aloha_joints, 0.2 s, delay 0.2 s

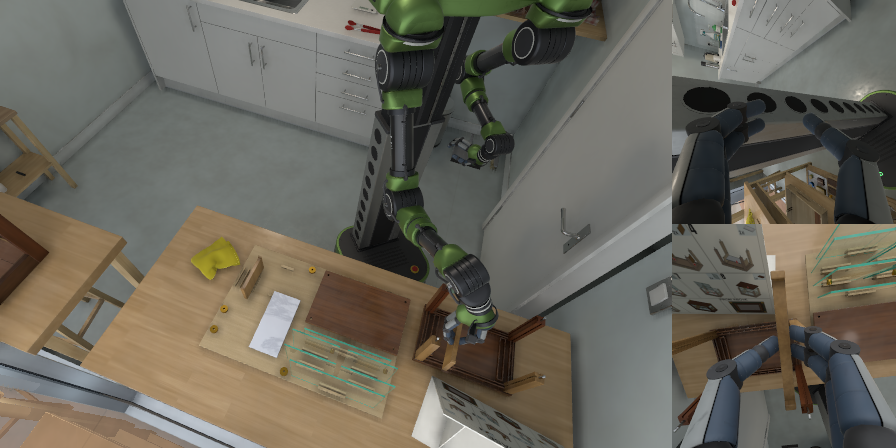R joints 6 26 95 23 -86 127, 678 -260 1132, 18 -17 -97, -67 -74 1, 6, tips 0 -11 144, 12 11 146, -12 11 147. L joints -8 -52 136 0 -106 -150, -12 189 1022, -84 -21 -50, 42 33 -84, 41, tips 0 30 146, 12 -29 146, -12 -29 147. Torso joints 786. Base. Camera 787 -696 2038, -50 24 -83, 34 94 6
[-0.145, -0.905, 2.374, 0.002, -1.851, -2.612, 0.33, 0.000, 0.030, 0.146, 0.012, -0.029, 0.146, -0.012, -0.029, 0.147, 0.102, 0.453, 1.655, 0.410, -1.497, 2.215, 0.04, 0.000, -0.011, 0.144, 0.012, 0.011, 0.146, -0.012, 0.011, 0.147, 0.786, 0.000, 0.000, 0.000]

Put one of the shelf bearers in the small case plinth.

[-0.146, -0.905, 2.374, 0.002, -1.851, -2.611, 0.32, 0.000, 0.030, 0.146, 0.012, -0.029, 0.146, -0.012, -0.028, 0.146, -0.068, 0.332, 1.521, 0.261, -1.321, 2.264, 0.00, 0.000, 0.013, 0.131, 0.012, -0.009, 0.137, -0.012, -0.012, 0.135, 0.786, 0.000, 0.000, 0.000]
